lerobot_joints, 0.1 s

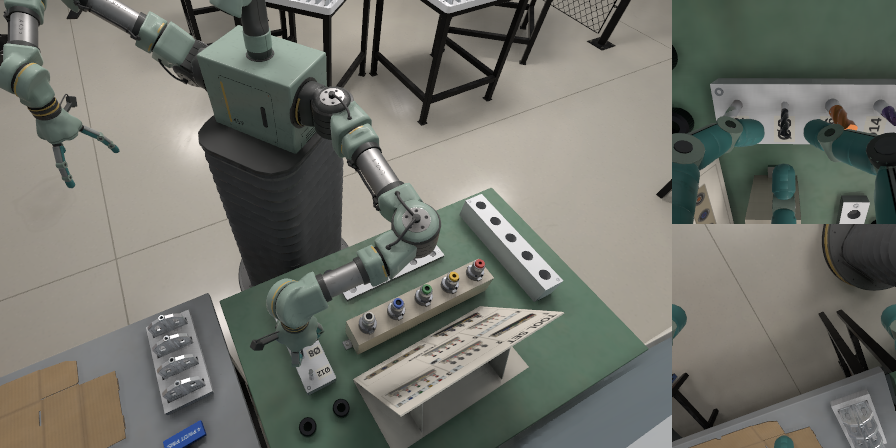R joints -25 134 20 118 -79 75 107, 397 -335 318, 0 0 -100, 0 100 0, 142, tips 0 -82 147, 71 41 147, -71 41 147. L joints 83 60 -95 98 -124 95 -84, 483 373 121, 0 0 -100, -7 -100 0, 34, tips 0 25 147, 22 -12 146, -21 -13 147. Torso joints 415. Base. Camera 724 598 1044, -52 -28 -80, -49 87 1
{"right_j1.pos": -24.6, "right_j2.pos": 134.1, "right_j3.pos": 19.9, "right_j4.pos": 118.0, "right_j5.pos": -78.5, "right_j6.pos": 74.7, "right_j7.pos": 106.7, "right_grip.pos": 100, "right_thumb_x.pos": 0.0, "right_thumb_y.pos": -81.8, "right_thumb_z.pos": 146.7, "right_index_x.pos": 70.7, "right_index_y.pos": 40.8, "right_index_z.pos": 146.7, "right_middle_x.pos": -70.7, "right_middle_y.pos": 40.8, "right_middle_z.pos": 146.7, "left_j1.pos": 82.7, "left_j2.pos": 60.3, "left_j3.pos": -94.6, "left_j4.pos": 98.2, "left_j5.pos": -124.2, "left_j6.pos": 95.1, "left_j7.pos": -84.3, "left_grip.pos": 24, "left_thumb_x.pos": 0.0, "left_thumb_y.pos": 25.0, "left_thumb_z.pos": 146.7, "left_index_x.pos": 21.7, "left_index_y.pos": -12.4, "left_index_z.pos": 146.4, "left_middle_x.pos": -21.3, "left_middle_y.pos": -12.5, "left_middle_z.pos": 146.5, "t1.pos": 415.4, "forward.pos": 0.0, "left.pos": 0.0, "turn_left.pos": 0.0}

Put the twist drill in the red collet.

{"right_j1.pos": -24.6, "right_j2.pos": 134.0, "right_j3.pos": 19.9, "right_j4.pos": 118.0, "right_j5.pos": -78.5, "right_j6.pos": 74.7, "right_j7.pos": 106.8, "right_grip.pos": 100, "right_thumb_x.pos": 0.0, "right_thumb_y.pos": -81.8, "right_thumb_z.pos": 146.7, "right_index_x.pos": 70.7, "right_index_y.pos": 40.8, "right_index_z.pos": 146.8, "right_middle_x.pos": -70.7, "right_middle_y.pos": 40.8, "right_middle_z.pos": 146.8, "left_j1.pos": 82.1, "left_j2.pos": 60.2, "left_j3.pos": -94.6, "left_j4.pos": 98.0, "left_j5.pos": -124.3, "left_j6.pos": 94.5, "left_j7.pos": -84.1, "left_grip.pos": 23, "left_thumb_x.pos": 0.0, "left_thumb_y.pos": 22.5, "left_thumb_z.pos": 146.7, "left_index_x.pos": 20.4, "left_index_y.pos": -11.4, "left_index_z.pos": 146.4, "left_middle_x.pos": -20.0, "left_middle_y.pos": -11.6, "left_middle_z.pos": 146.6, "t1.pos": 415.4, "forward.pos": 0.0, "left.pos": -0.1, "turn_left.pos": 0.0}
